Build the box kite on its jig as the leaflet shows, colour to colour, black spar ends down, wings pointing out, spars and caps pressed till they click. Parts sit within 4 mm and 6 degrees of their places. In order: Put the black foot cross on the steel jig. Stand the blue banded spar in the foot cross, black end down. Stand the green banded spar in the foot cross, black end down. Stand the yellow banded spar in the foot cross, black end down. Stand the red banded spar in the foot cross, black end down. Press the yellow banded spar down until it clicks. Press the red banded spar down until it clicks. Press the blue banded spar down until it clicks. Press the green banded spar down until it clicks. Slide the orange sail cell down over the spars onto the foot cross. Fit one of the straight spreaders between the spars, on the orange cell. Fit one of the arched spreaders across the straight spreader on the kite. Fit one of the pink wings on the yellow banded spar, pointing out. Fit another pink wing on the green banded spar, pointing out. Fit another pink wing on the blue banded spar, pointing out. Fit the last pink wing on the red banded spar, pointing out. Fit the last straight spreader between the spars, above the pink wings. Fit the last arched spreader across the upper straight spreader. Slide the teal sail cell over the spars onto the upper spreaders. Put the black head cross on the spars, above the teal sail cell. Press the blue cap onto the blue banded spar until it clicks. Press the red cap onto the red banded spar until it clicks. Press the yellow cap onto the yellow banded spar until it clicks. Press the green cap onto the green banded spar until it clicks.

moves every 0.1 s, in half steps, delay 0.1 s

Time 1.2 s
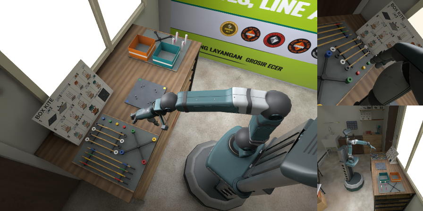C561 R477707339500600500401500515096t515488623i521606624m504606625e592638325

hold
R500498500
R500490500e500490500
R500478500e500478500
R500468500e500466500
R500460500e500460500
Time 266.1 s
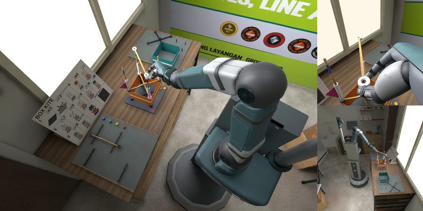C561 R480682392431572508510499599005t515531624i515562626m505540564e553584309

R500514500
hold
hold
hold
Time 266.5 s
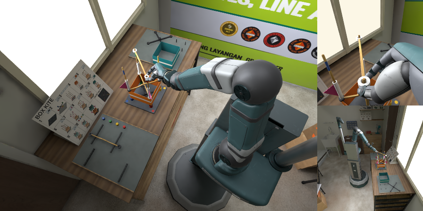C561 R480684392431571508510499599005t515531624i515562626m505540564e552585311

R500518500
R500536500
R500546500
R500546500
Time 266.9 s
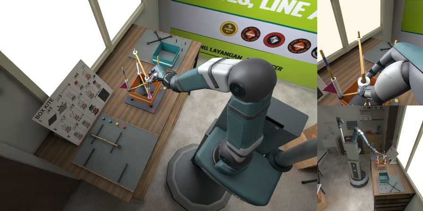C561 R480689392431572508510499599005t515531624i515562626m505540564e550586313

R500546500
R500546500
R500546502
R502544502
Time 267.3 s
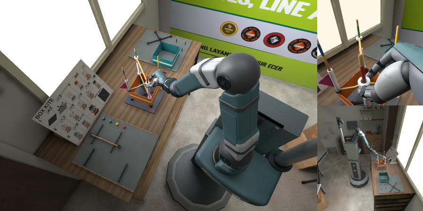C561 R480699392431572508510499599005t515531624i515562626m505540564e545589320

R502536500
R502528500
R500526500
R500522500
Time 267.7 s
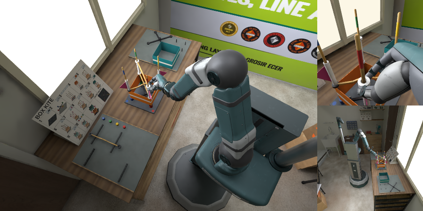C561 R480706392431572508510499599005t515531624i515562626m505540564e540593326

R500514500
hold
hold
hold
Rt501510497i502490497
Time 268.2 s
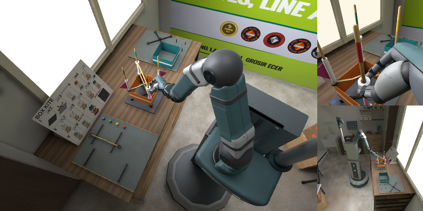C561 R480709392431572508510499599005t515531624i515562626m505540564e539594329

Rt500501500i500499500
Rt500498500i500502500
Rt500496500i500504500
Rt500493499i500508499m500500502
Rt500493500m501502505
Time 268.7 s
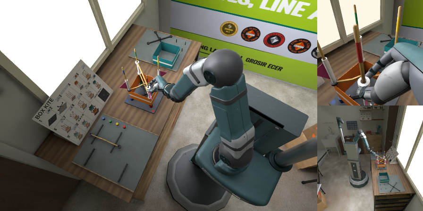C561 R480709392431572508510499599009t515528624i515565626m505540564e539594328

Rt500496500i500504500m501501506
Rm501501506
Rt500501500m500501505
Ri500499500m500502504
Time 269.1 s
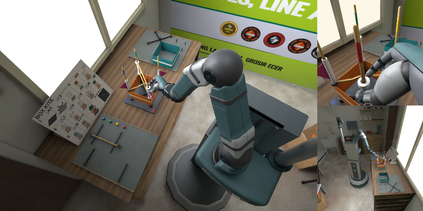C561 R480709392431572508510499599018t515523624i515571626m506541570e539594328

Rm500502503
hold
hold
R514482499500502500500
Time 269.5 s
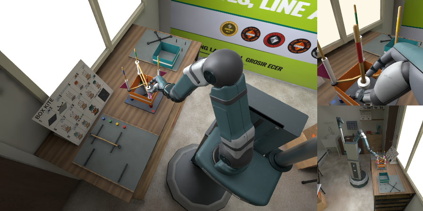C561 R480709392431572508510499599018t515524624i515570626m506543574e539594328

R528466495500504498500
R529466483500500496500
R519480473500494492500
R504494458503486486500
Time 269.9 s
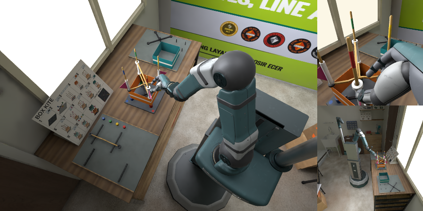C561 R485703390432573509511498599018t515524624i515570626m506543574e543591323

R492504446505478482500
R478518443505472480500
R462532450505470478500
R440556458503468478500
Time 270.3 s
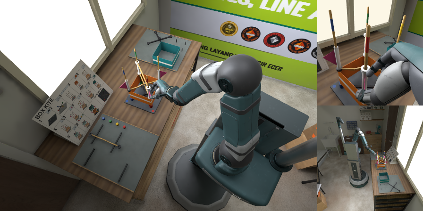C561 R484705380440580503497495600018t515524624i515570626m506543574e545588318

R425576461503466480500
R419590467503470484500
R421596475500474488500
R425602483498480490500
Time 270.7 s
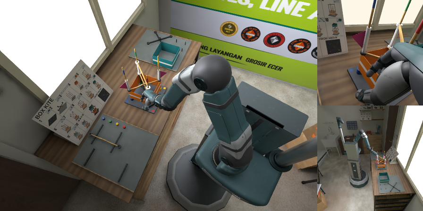C561 R469722372454588491471495596018t515524624i515570626m506543574e531596325

R428604487498484492500
R434598489498486494500
R442588490498490494500
R456566494498492496500
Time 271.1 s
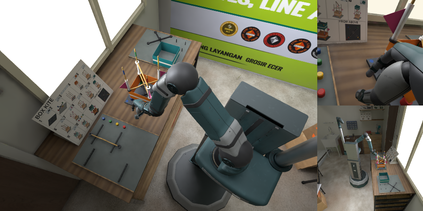C561 R456741369461591485461498592018t515524624i515570626m506543574e514612334

R470546497498496498500
R486522497
hold
hold
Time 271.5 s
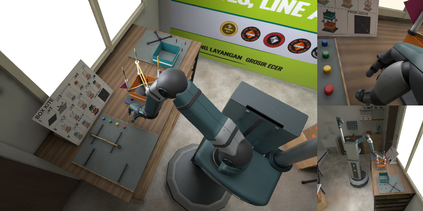C561 R450752368463591482457500590018t515524624i515570626m506543574e507621336

hold
hold
B500500510
B500500527
R498500498 B500500545
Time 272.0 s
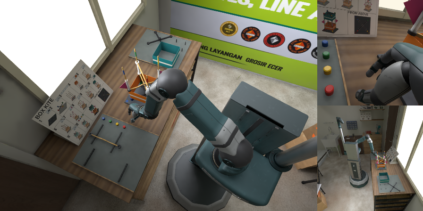C561 R449751367463591482457500590018t515524624i515570626m506543574e507621335

B500500557
R500500498500498500500 B500500563
B500500560
B500500549
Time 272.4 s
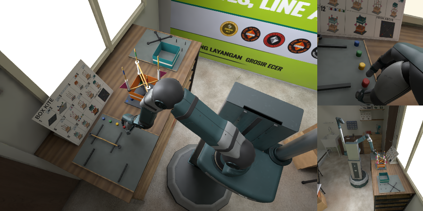C561 R442751350466591478446500584018t515524624i515570626m506543574e503621325

R500500500500500500500 B500500533
R499500502 B501500514
B509500502
R499500502 B521500498
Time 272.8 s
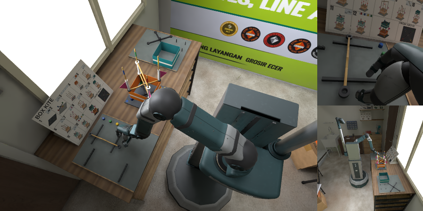C561 R438751333469591474435500576018t515524624i515570626m506543574e501621317

B527500498
B520500498
hold
hold
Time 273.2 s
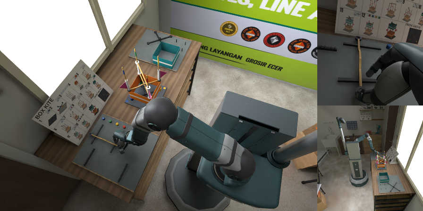C561 R434752325469592474435500576018t515524624i515570626m506543574e498621309

hold
R499500496
hold
hold
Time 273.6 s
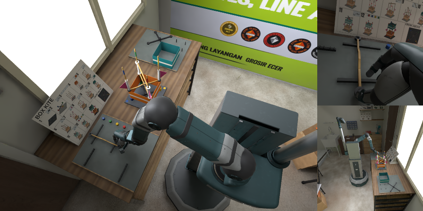C561 R434751326469591474435500576018t515524624i515570626m506543574e498621309

R502516501
R502534499
R500540500
R499534502
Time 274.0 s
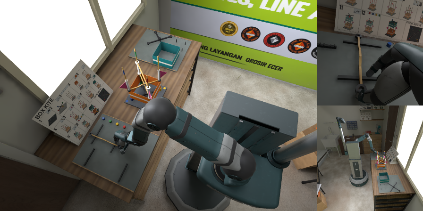C561 R435754326469591474435500576018t515524624i515570626m506543574e496624310

R502526501
R502522501
R500512500
hold
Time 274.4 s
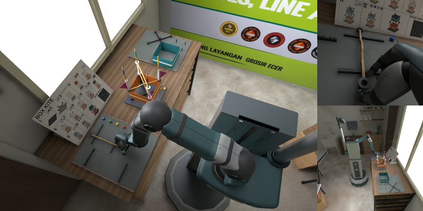C561 R435760326469591474435500576018t515524624i515570626m506543574e494629311

hold
hold
Rt500504500i500494500
hold
Rt500504500i500494500
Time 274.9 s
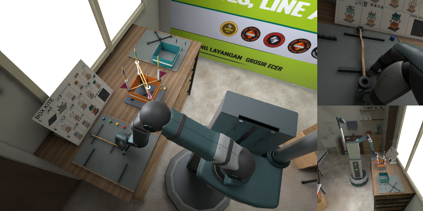C561 R435761326469591474435500576017t515525624i515569626m506543574e493630311

Rt500504500i500494500
Rt500504500i500494500
Rt500504500i501494500
Rt500503499i501494498
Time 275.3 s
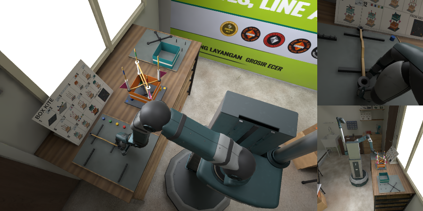C561 R435761326469591474435500576009t515529625i515562626m506543574e493630311

Rt501511497i502488496m500500498
Rt502518494i503482493m500500497
Rt502520494i503482493
Rt502521493i503481492m500500497
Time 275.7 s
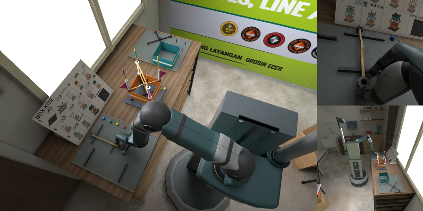C561 R435761326469591474435500576007t515530624i516560626m506544572e493630311

Rm500500497
Rm500500497
Rt502520494i503481493m500500497
hold
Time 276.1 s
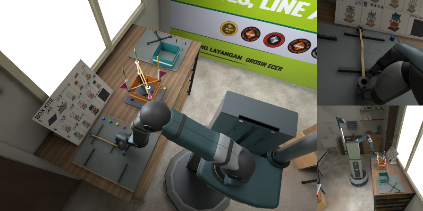C561 R435761326469591474435500576007t515530624i516560625m506544569e493630311

Rm499497497
hold
Rt502519494m499497497
hold
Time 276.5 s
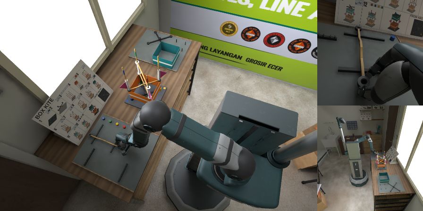C561 R435761326469591474435500576006t515530624i517561626m506542566e493630311

hold
hold
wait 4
R500476500
R499452496
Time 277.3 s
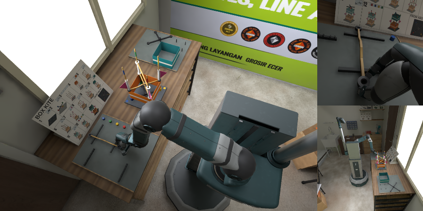C561 R435761326469591474435500576005t516530624i517561626m505540564e493630311

R494442477500496500500
R486444452500490500500
R475438425500484500500
R471430405500480500500
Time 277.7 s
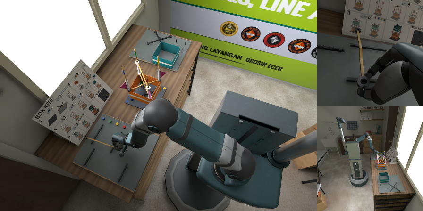C561 R433751321470591473433500574005t516530624i517561626m505540564e497621307

R469426396500478500500
R467426391500476500500
R466426387500476500500
R466426387498476499500
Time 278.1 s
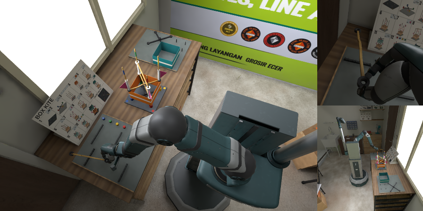C561 R426734298475591468421500561005t516530624i517561626m505540564e503610295

R468426387498478499500
R466426387500478500500
R466426387500478500500
R466426385500478500500
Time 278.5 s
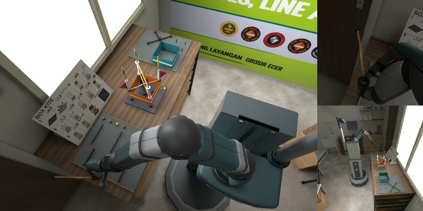C561 R420718275481592465412500547005t516530624i517561626m505540564e509602284

R468428386498480499500
R468428387498480499500
R468426387499480502500
R468426387499482502500
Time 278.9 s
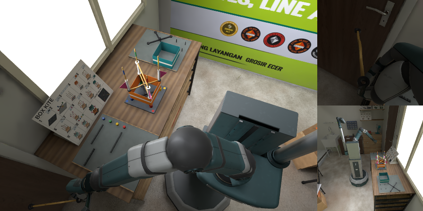C561 R413703253487592462406500534005t516530624i517561626m505540564e514599277

R470426388498482499500
R470428388500482500500
R468426387500484500500
R470428388497484501500
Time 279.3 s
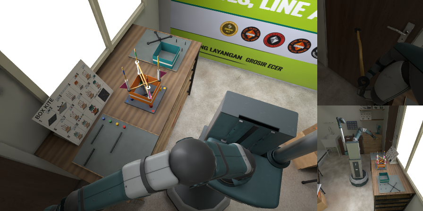C561 R406688230492592461402500521005t516530624i517561626m505540564e515600270

R472432395499486502500
R474438406499488502500
R481452427500490500500
R486468450
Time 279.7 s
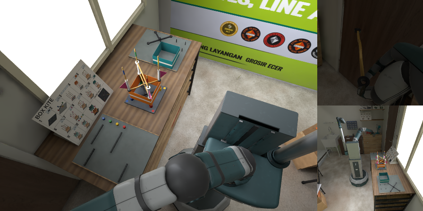C561 R400674210495591460401500511005t516530624i517561626m505540564e512604263

R494484473
hold
R501498498499500502500
hold
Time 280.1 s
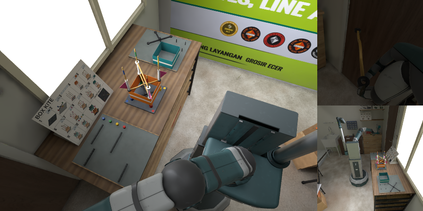C561 R399671205496591460400500510005t516530624i517561626m505540564e510606260

hold
B498500500
B493500500
B488500500
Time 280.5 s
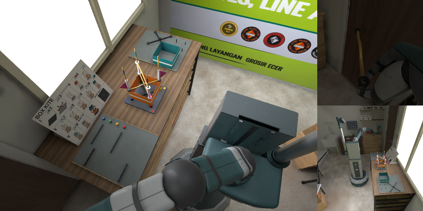C561 R399671205496591460400500509005t516530624i517561626m505540564e510606260

B483500500
B478500500
B473500500
B468500500
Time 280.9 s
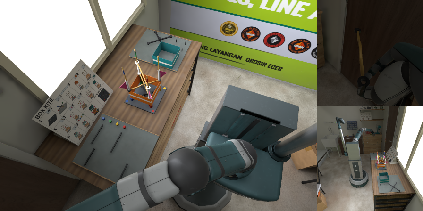C561 R402671212496591460400500510005t516530624i517561626m505540564e513606267

B463500500
R502500501 B459500500
B455500500
B451500500
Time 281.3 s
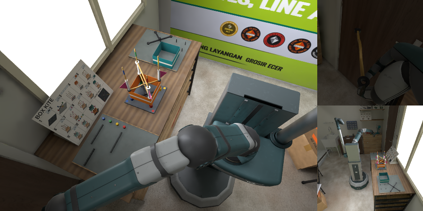C561 R409671227496591460400500510005t516530624i517561626m505540564e519606280

B447500501
B443500501
B440500500
B436500500
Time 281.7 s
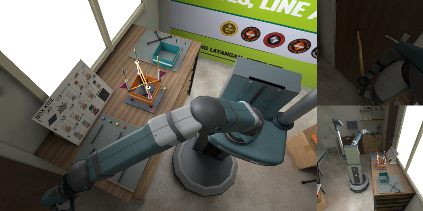C561 R418671248496591460400500509005t516530624i517561626m505540564e527606300

B434500500
B431500500
B429500500
B427500500
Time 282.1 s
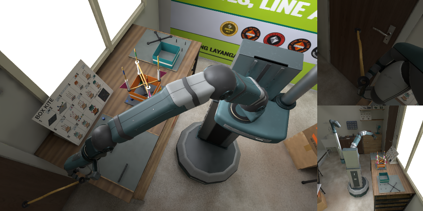C561 R427671270496591459400500509005t516530624i517561626m505540564e538606326

B425500500
B424500500
B423500500
B422500500
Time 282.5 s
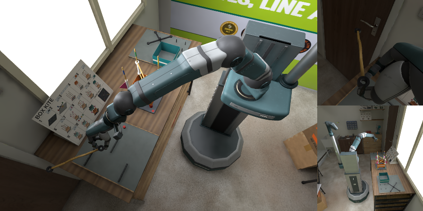C561 R441671303496591459400500509005t516530624i517561626m505540564e550606355

B422500500
B422500501
B422500501
B423500500
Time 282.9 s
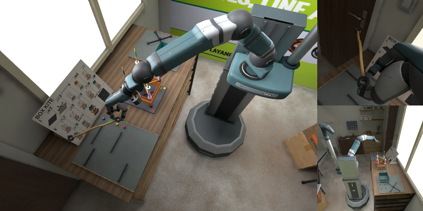C561 R454671333496591459400500509005t516530624i517561626m505540564e563606385

B425500500
B426500500
B427500500
B429500500
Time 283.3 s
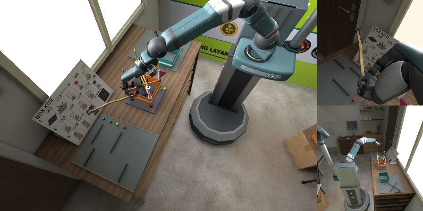C561 R466671362496591459400500509005t516530624i517561626m505540564e575606414

B432500500
B435500500
B437500500
B440500500
